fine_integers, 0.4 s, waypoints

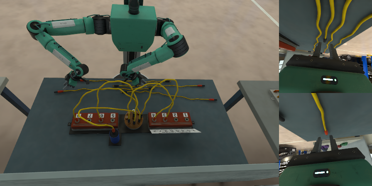R 456 -489 57, 12 -70 -70, 99 16 0, 28. L 428 90 57, 0 70 -72, -100 0 0, 28. Base. Camera 1135 -38 945, -58 8 -81, 4 100 7
45563,-48886,5692,15927,18718,-6602,2842,42775,8983,5724,-17639,17714,7192,2845,0,0,0

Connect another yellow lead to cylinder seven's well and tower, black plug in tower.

46523,-53068,3012,15927,18723,-6599,2842,42926,13742,2985,-17783,17603,7278,2845,1,22,4
